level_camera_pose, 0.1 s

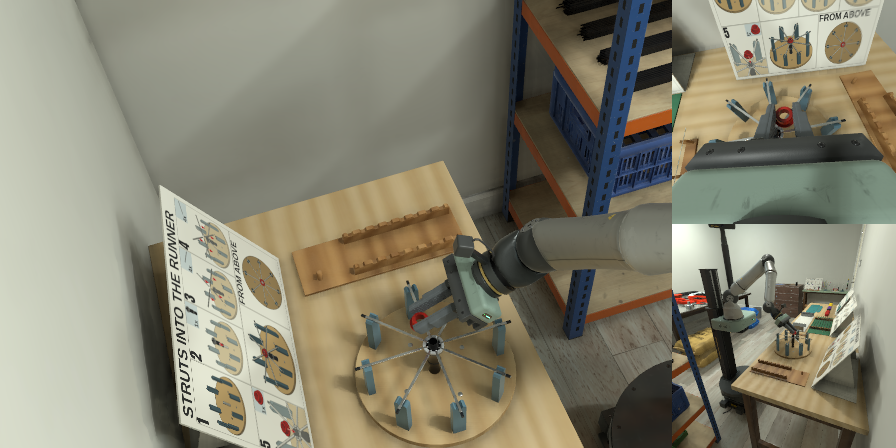R -1 1168 716, -81 58 -12, -15 0 99, 24. Base. Camera 1313, -9 79 61, 99 11 0
R500792429419558488485500599024 B500500500

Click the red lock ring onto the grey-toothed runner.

R504794425419558488485500599000
